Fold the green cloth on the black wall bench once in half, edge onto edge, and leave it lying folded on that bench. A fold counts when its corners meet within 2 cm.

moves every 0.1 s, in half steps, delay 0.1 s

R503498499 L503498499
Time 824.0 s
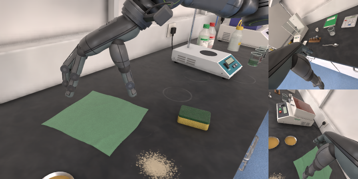C530 R483555342500600500400500493114t518487647i525624648m505625649r485625645l467623622e583508387 L432555147500600500600500507114t518513647i525376648m505376649r485375645l467377622e530545135

R497500507500502500500t500503501i500496501m500496500r500496500l500497501
R487506518500506500500t500507501i500493501m500493500r500493500l500495503
R475510533500512500500t500510501i500490500m500490500r500490500l500493504
R468516544500516500500t500511500i500490500m500489500r500490500l500494503
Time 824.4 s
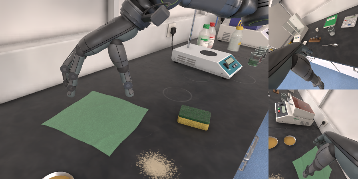C530 R481556344500600500400500495108t518493648i525618650m505619649r485620645l466619624e583508387 L432555147500600500600500507114t518513647i525376648m505376649r485375645l467377622e530545135

R461520554500520500500t500510500i500490500m500489500r500489500l501494503
R455524561502522501500t500510500i500490500m500489500r500489500l500495502
R451526565502524501500t500511500i500490500m500489500r500489500l500494502
R449532569502524501500t500511500i500490500m500489500r500490500l500492502
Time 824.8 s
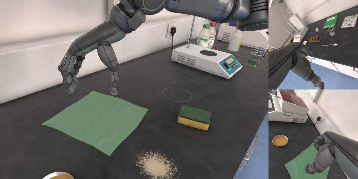C530 R475560353501600499400501506081t518506648i525604649m505605649r485606645l467611628e580511385 L432555147500600500600500507114t518513647i525376648m505376649r485375645l467377622e530545135

R448536571502526501500t500510500i500490500m500489500r500490500l500490501
R448540571502526501500t500510500i500489500m500489500r500489500l500490500
R449546569502528501500t500509500i500489500m500489500r500489500l500490500
R452550568502528501500t500509500i500495500m500495500r500495500l500490500
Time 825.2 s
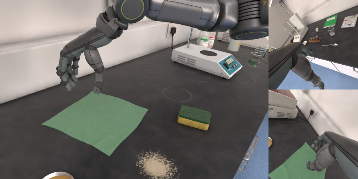C530 R465567366501600499403501522052t518520648i525590649m505589649r485590645l467596630e574518381 L432555147500600500600500507114t518513647i525376648m505376649r485375645l467377622e530545135

R454554562502528501500t500502500i500496500m500496500r500496500l500494500
R459554558502526501500t500503500l500496500
R462554551502524501500t500502499i500496499
R467552546502522501500t501510498i500494499m500497499
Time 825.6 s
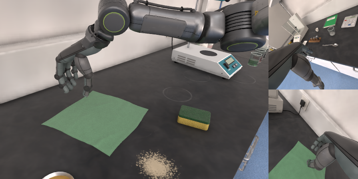C530 R458575375501600499406502535044t518524648i525586649m505586649r485587645l467590630e569523377 L432555147500600500600500507114t518513647i525376648m505376649r485375645l467377622e530545135

R470548539502518501500t500501500i500499500m500499500
R475542533502516501500i500502500m500501500
R482530523502512501500
Ri500502500
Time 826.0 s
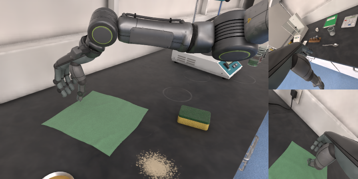C530 R452584382501600499411502545041t518526648i525585649m505586649r485586645l467589630e562529371 L432555147500600500600500507114t518513647i525376648m505376649r485375645l467377622e530545135

R498504504
hold
hold
hold
hold
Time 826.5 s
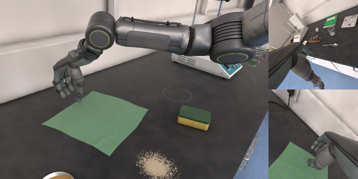C530 R452585383501600499411501547042t518526648i525585649m505586649r485586645l467589630e561529370 L432555147500600500600500507114t518513647i525376648m505376649r485375645l467377622e530545135

R503496499
R504494497
hold
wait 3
R502504501
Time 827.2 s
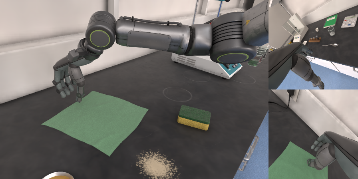C530 R452585383501600500411501547042t518526648i525585649m505586649r485586645l467589630e562529370 L432555147500600500600500507114t518513647i525376648m505376649r485375645l467377622e530545135

R503516504
R503528504
R503532504501500503500
R502528501
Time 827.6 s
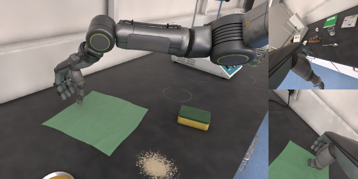C530 R452589384501600499411501547042t518526648i525585649m505586649r485586645l467589630e561531369 L432555147500600500600500507114t518513647i525376648m505376649r485375645l467377622e530545135

R502524501
R503518499
R503512499
R501510498
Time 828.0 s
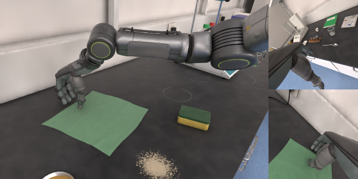C530 R452592384500600500411500546042t518526648i525585649m505586649r485586645l467589630e562533367 L432555147500600500600500507114t518513647i525376648m505376649r485375645l467377622e530545135

R501508498
R502508496
R504508497
R504508497
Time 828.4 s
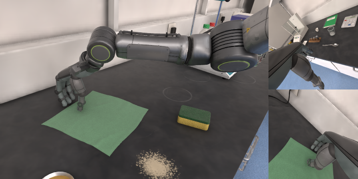C530 R452594384500600500411500546042t518526648i525585649m505586649r485586645l467589630e561533366 L432555147500600500600500507114t518513647i525376648m505376649r485375645l467377622e530545135

R503510499
R503510499
hold
hold
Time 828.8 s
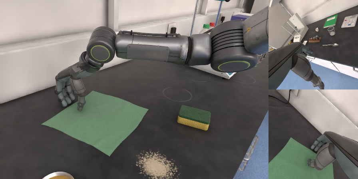C530 R452594384500600500411500546042t517526648i525585649m505586649r485586645l467589630e561533366 L432555147500600500600500507114t518513647i525376648m505376649r485375645l467377622e530545135

Rt501502500i500499500m500498500r500498500l500498500
R508508497t500505500i500496500m500495500r500495500l500495500
R509508495r500495500l500495500
R512506494m500495500r500495500l500495500
R513506495t501505500i500496500m500495500r500495500l500495500
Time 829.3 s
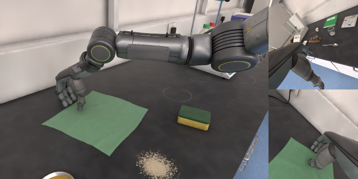C530 R452594384500600500411500546035t517529648i525582649m505581649r485581645l467584630e561533366 L432555147500600500600500507114t518513647i525376648m505376649r485375645l467377622e530545135

R513506495t501504500i500496500m500495500r500495500l500495500
R513506495t501504500i500496500m500495500r500495500l500495500
R514506494t501504500i500495500m500495500r500495500l500495500
R514506494t500504500i500495500m500495500r500495500l500495500
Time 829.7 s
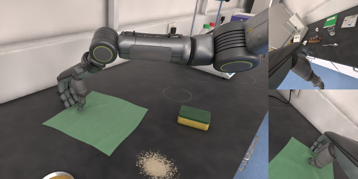C530 R454594383500600500411500546025t518534648i525580649m505574649r485575645l467577630e563534367 L432555147500600500600500507114t518513647i525376648m505376649r485375645l467377622e530545135

R514508494t500504500i500495500m500495500r500495500l501495500
R514508494t500504500i500494500m500495500r500495500l501495500
R514506494t500504500i500493499m500495500r500495500l500495500
R517508493t500504500i500492499m500495500r500495500l500495500
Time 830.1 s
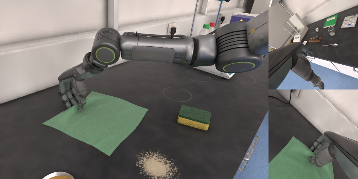C530 R454594383499600500411499546018t518538648i525578650m505569649r485569645l467572630e564534367 L432555147500600500600500507114t518513647i525376648m505376649r485375645l467377622e530545135

R516508494t500504500i500492499m500495500r500495500l500495500
R514508494t500503501i500494500m500495500r500495500l500495500
Rt500503501i500493500m500495500r500495500l500495500
R511508496t500504500i500492499m500495500r500494500l500495500
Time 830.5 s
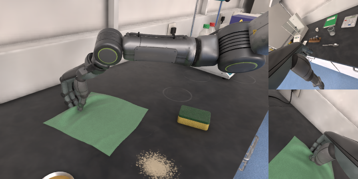C530 R456594382499600500411499546007t518543648i525573650m505563649r485563645l467565630e566534367 L432555147500600500600500507114t518513647i525376648m505376649r485375645l467377622e530545135

Rt500506500i500490499m500495500l500495500
Rt500507500i500490499
Ri500491499
Rt500502499i500490498m500497499
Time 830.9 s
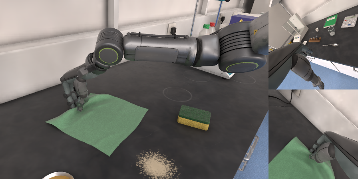C530 R456594382499600500411499546000t518547649i525566651m505560650r485558645l467560630e566534367 L432555147500600500600500507114t518513647i525376648m505376649r485375645l467377622e530545135

Rt501512496i499490497m500495498
Rt502526490i498486494m501491496
Rt504538483i497480491m501488494
Rt505540481i498478490
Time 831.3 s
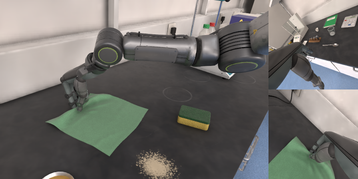C530 R456594381500600500411500546000t518548649i526563650m505559650r485558645l467560630e566534367 L432555147500600500600500507114t518513647i525376648m505376649r485375645l467377622e530545135

Ri496479490
Ri494481491
Ri499478490
hold
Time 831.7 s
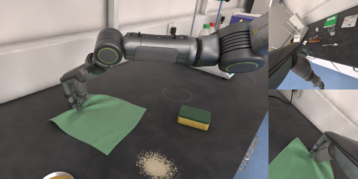C530 R456594381500600500411500546000t516551648i522564650m502559650r485558645l467560630e566534367 L432555147500600500600500507114t518513647i525376648m505376649r485375645l467377622e530545135

Rt507536482
R505496498502500505500
R513490495508502515500
R521486493515502525500
R525484490518500531500
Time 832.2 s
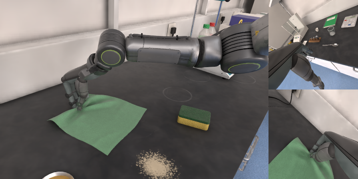C530 R457593381494600503412493547000t516551648i523564650m502559650r485558645l467560630e571535367 L432555147500600500600500507114t518513647i525376648m505376649r485375645l467377622e530545135

R524482487518500536500
R522484486518500537500
R519488487519500538500
R517490488519500538500
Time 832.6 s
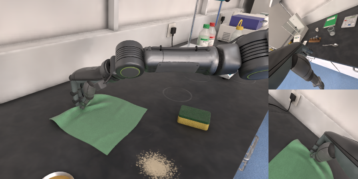C530 R460591380474596514416471545000t516551648i523564650m502559650r485558645l467560630e582539366 L432555147500600500600500507114t518513647i525376648m505376649r485375645l467377622e530545135

R517494488520500536500
R518496491520500536500
R519498489520500536500
R516498490518498536500
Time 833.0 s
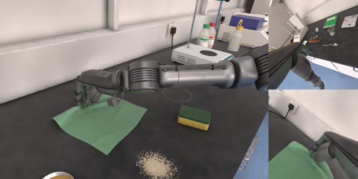C530 R462590379456586524424450541000t516550648i523564650m502559650r485558645l467560630e591544360 L432555147500600500600500507114t518513647i525376648m505376649r485375645l467377622e530545135

R517500488516498532500
R520500485
R526500484
R531498482
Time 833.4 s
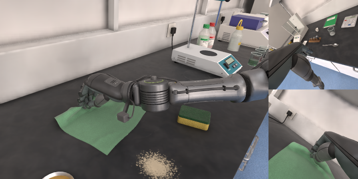C530 R464590378444578529431437536000t516550648i522564650m502559650r485558645l467560630e597547355 L432555147500600500600500507114t518513647i525376648m505376649r485375645l467377622e530545135

R534498481
R538500481
R539500479
R541500480
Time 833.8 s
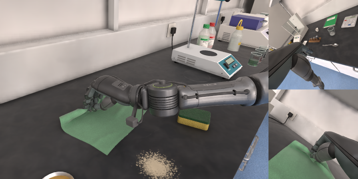C530 R470590375444578529431437536000t516550648i522564650m502559650r485558645l467560630e602548353 L432555147500600500600500507114t518513647i525376648m505376649r485375645l467377622e530545135

R542500478
R545500475497500496500
R548500474495500491500
R551498473492500485500
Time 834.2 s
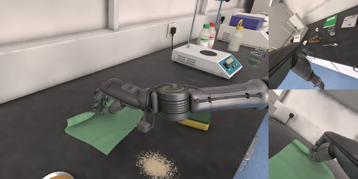C530 R476590372445578529431438537000t516550648i522564650m502559650r485558645l467560630e607548352 L432555147500600500600500507114t518513647i525376648m505376649r485375645l467377622e530545135

R551498473490500480500
R548496474488500474500
R545496475485500471500
R539494479483500470500
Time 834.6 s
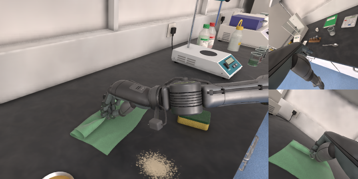C530 R484590368454586524425448540000t516551648i522564650m502559650r485558645l467560630e613545353 L432555147500600500600500507114t518513647i525376648m505376649r485375645l467377622e530545135

R531494482483498470500
R524494487485498471500
R516496490489498477500
R510496494492500485500
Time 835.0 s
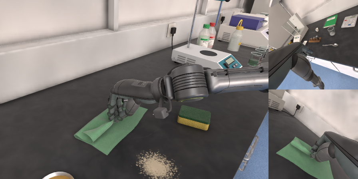C530 R490591364470594515417467544000t516551648i522564650m502559650r485558645l467560630e612540361 L432555147500600500600500507114t518513647i525376648m505376649r485375645l467377622e530545135

hold
R504496497499500497500
hold
hold
